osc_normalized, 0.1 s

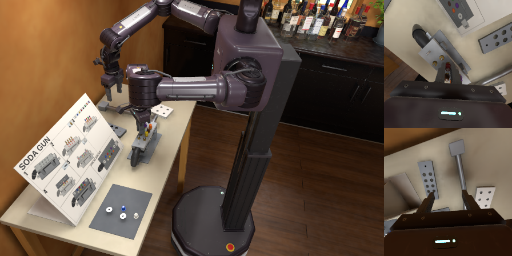R 565 -202 1016, 0 0 -100, -45 -89 0, 68. L 426 -3 973, 0 0 -100, 49 -87 0, 12. Base. Camera 314 929 1812, -9 -75 -66, -100 5 9

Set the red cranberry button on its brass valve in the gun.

[0.000, 0.000, 0.000, 0.000, 0.000, 0.000, -0.24, 0.000, 0.000, 0.000, 0.000, 0.000, 0.000, 1.00, 0.000, 0.000, 0.000]
